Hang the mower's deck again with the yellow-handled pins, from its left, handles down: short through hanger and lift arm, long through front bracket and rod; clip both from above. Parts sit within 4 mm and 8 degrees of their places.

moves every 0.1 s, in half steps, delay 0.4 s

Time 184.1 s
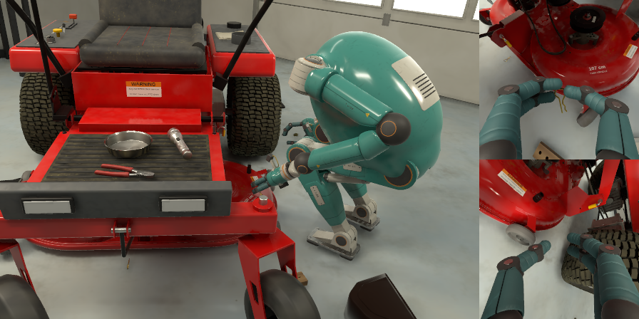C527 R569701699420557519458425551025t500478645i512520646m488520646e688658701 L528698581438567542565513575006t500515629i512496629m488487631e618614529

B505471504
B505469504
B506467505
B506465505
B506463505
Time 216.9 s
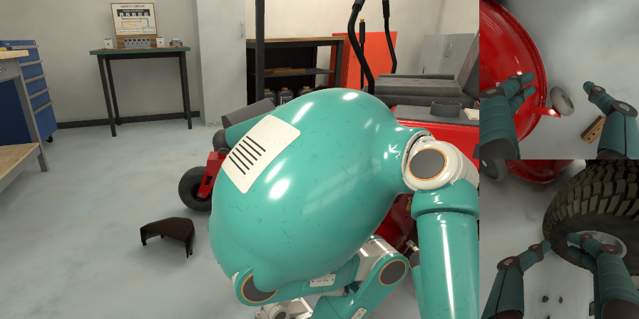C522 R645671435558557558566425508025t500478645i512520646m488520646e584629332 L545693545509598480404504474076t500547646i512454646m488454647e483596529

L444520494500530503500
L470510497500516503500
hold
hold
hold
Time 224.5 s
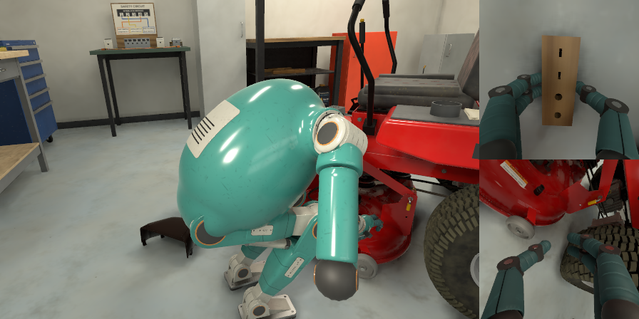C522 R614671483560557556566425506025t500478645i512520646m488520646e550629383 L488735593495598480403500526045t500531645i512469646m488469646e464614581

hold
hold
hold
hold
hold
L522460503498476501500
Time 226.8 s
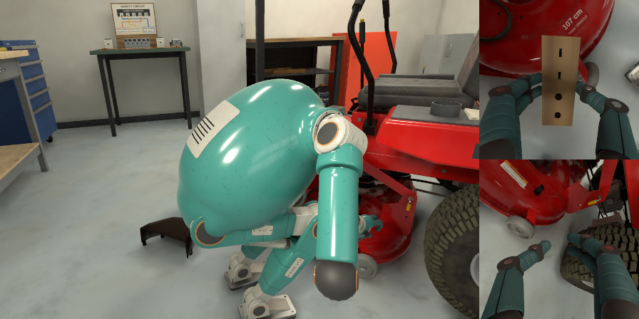C522 R614671483560557556566425506025t500478645i512520646m488520646e550629383 L549684592533594487462501408045t500531645i512469646m488469646e462618569

L528494491499482496500
L509496495
hold
hold
hold
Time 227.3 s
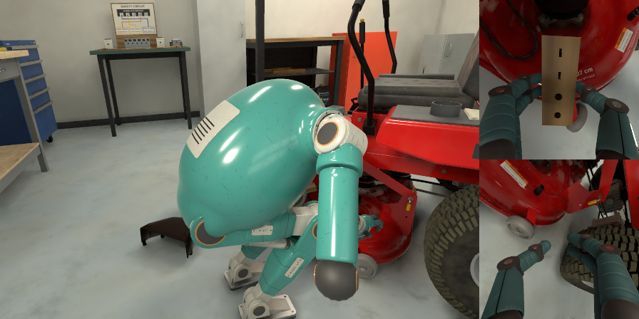C522 R614672483560557556566425506025t500478645i512520646m488520646e550629383 L570679587544590501503500400045t500531645i512469646m488469646e477635555

hold
L500502500
hold
L500502500
hold
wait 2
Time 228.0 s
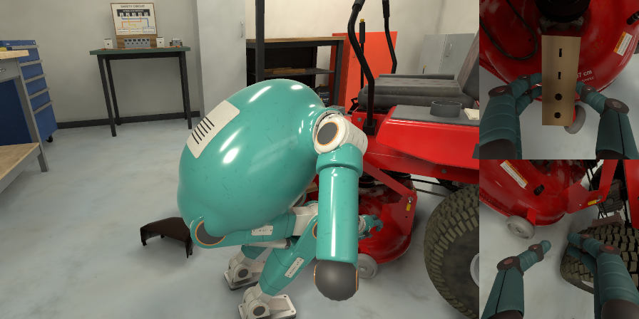C522 R614672483560557556566425506025t500478645i512520646m488520646e550629383 L571679587544590501503500400045t500531645i512469646m488469646e478636554

R500498500 L498498501
R500494500e485498507 L497492500e501496494
R500486500e475494509 L499484498e501492494
R500476500e475488509 L500474500e500486500
R500466500e476482508 L500466500e499480506
R500458500e479476509 L500458500e498474507
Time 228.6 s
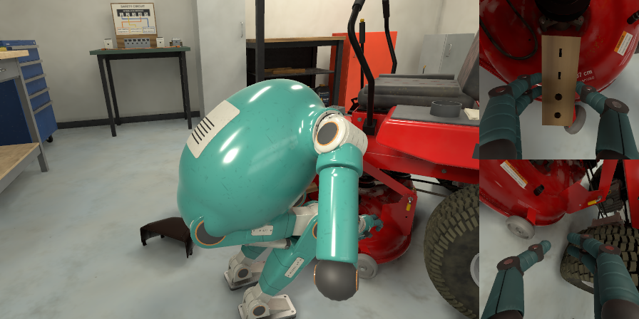C522 R614671483560557556566425507025t500478645i512520646m488520646e550629383 L571679587544590501503500400045t500531645i512469646m488469646e478636554

R500450500e482472506 L501450502e499470508
R502442499e485468507 L501442502e502468509
R502446499e486466505 L502444499502500499500e501466504
R500454500500500497500e488466507 L502454499e500464503
R500458500e489466506 L500458500e500464503
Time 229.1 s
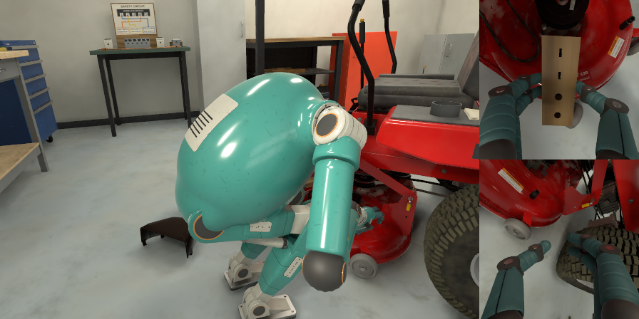C522 R614662483560557556566425507025t500478645i512520646m488520646e544625385 L570670587544590501503500400045t500531645i512469646m488469646e478631554

R500458500e491466505 L501456502499500498500e501464502
R500460500e492464506 L501458502e501464502
R500460500e492464506 L500460500e501464502
R500458500e492464506 L500460500e500462500
R500460500e494462505 L500460500e502462499
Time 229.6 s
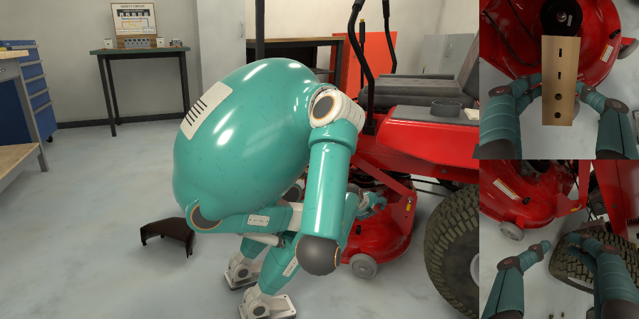C522 R614648483560557556565424506025t500478645i512520646m488520646e540615387 L571656587544590502503501400045t500531645i512469646m488469646e478622556

R500460500e494462505 L500458500e502462499
R501460502e494462505 L500460500e502462499
R500460500e494462505 L500458500e500460500
R500460500e494462505 L502460499e502460499
R500460500e494462505 L500460500e502460499
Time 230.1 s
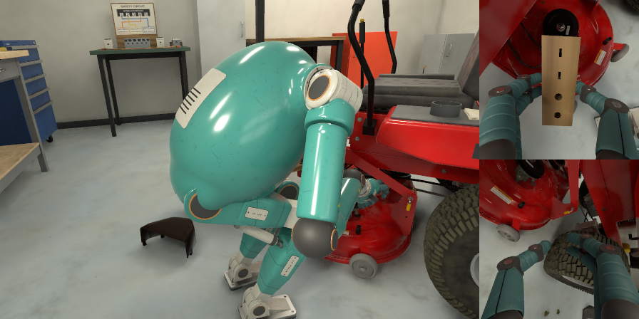C522 R614637483560557556565424506025t500478645i512520646m488520646e538605388 L571645587545589502503500400045t500531645i512469646m488469646e479612556

R500462500e494462505 L500462500e502462499
R500460500e494462505 L500460500e502462499
R500460500e494464505 L500460500e502462499
R500460500e494464505 L500460500e502462499
R500464500e494464505 L500462500e502462499
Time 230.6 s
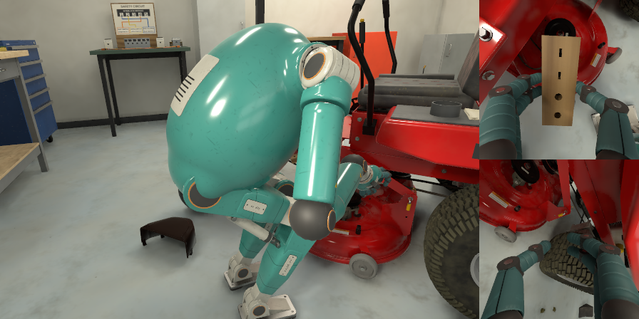C522 R614626484560557556565424506025t500478645i512520646m488520646e536595389 L571634587545589502503500400045t500531645i512469646m488469646e479601556

R502462499e494464505 L500460500e502462499
R500462500e494464505 L499460498e502464499
R498462501e494466505 L499462498e502464499
R500460500e492466506 L498462501e503464500
R500462500e490466507 L498462501e503464500
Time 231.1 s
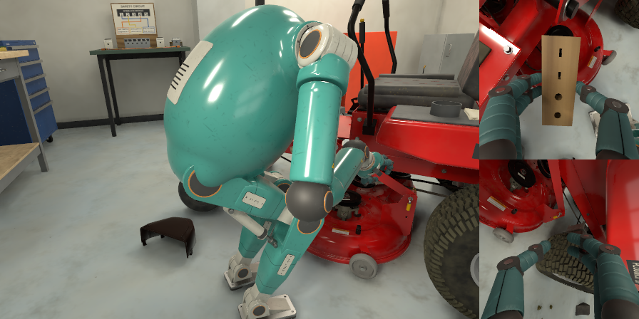C522 R614615483560557556565424506025t500478645i512520646m488520646e534585391 L571623587545589502503500400045t500531645i512469646m488469646e479590556

R500468500e490466507 L499466498e502466499
R500474500e490468507 L499472498500500503500e502466496
R499482498e490476507 L499482498e502476496
R499492498500500503500e490490507 L500492500e500490497
Re495500506
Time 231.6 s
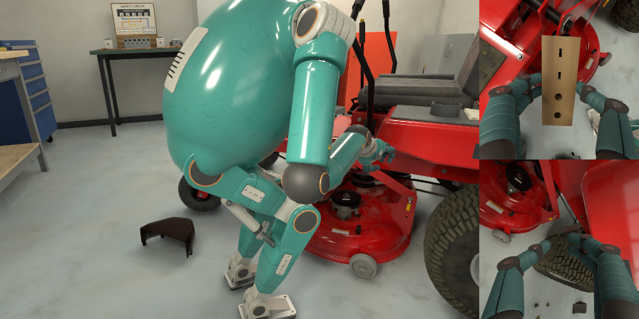C522 R614605484560557556565425506025t500478645i512520646m488520646e532575392 L571613587545589502503500400045t500531645i512469646m488469646e480581555

R500498500500500500500
hold
hold
L500498500
B499499499
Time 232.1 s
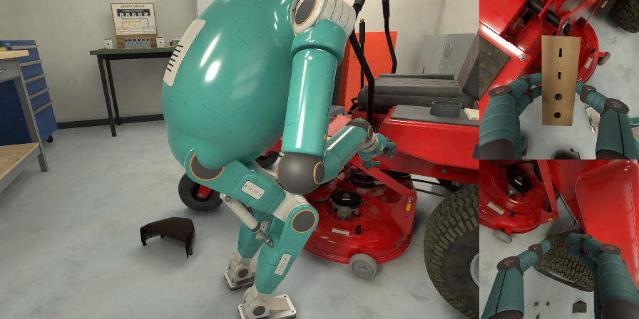C522 R614602483560558556566425506025t500478645i512520646m488520646e530570394 L571610587543590501503500400045t500531645i512469646m488469646e480575554

B495498496
B489496493
B483493489
B478491485
B473489482
B467487478
B462485475
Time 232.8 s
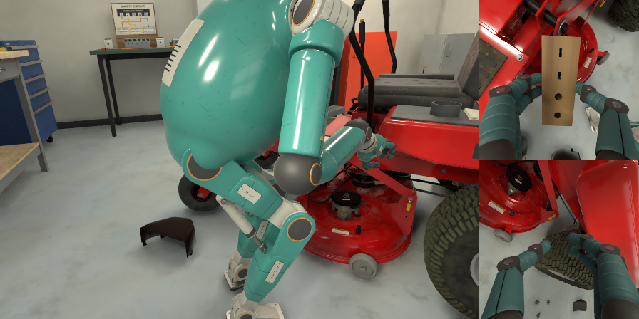C522 R612602481560558555566425506025t500478645i512520646m488520646e527570392 L570610584543590501502500400045t500531645i512469646m488469646e479575553

B458484472
B454483469
B450481466
B447479464
B444479462
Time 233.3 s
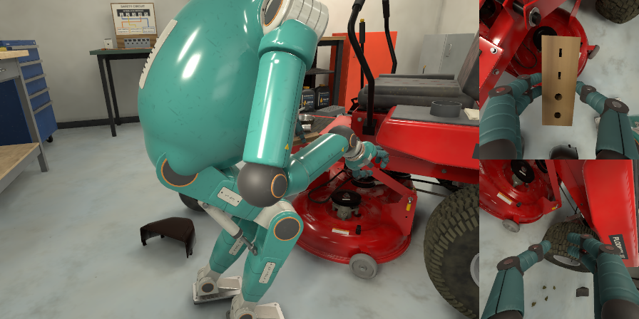C522 R598602462564557551566425501025t500478645i512520646m488520646e507570380 L564610569543590498495500400045t500531645i512469646m488469646e471575545

B440478460
B437477458
B436476457
B434475456
B432475455
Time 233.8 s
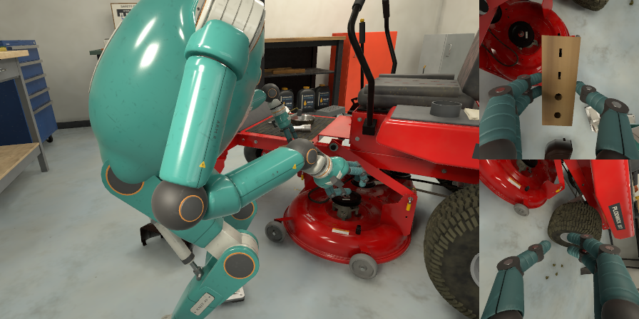C522 R571602432570557542566425492025t500478645i512520646m488520646e470570364 L551610543543590492482500402045t500531645i512469646m488469646e455575531

B431475454
B432475454
B433475455
B433476455
B434476456
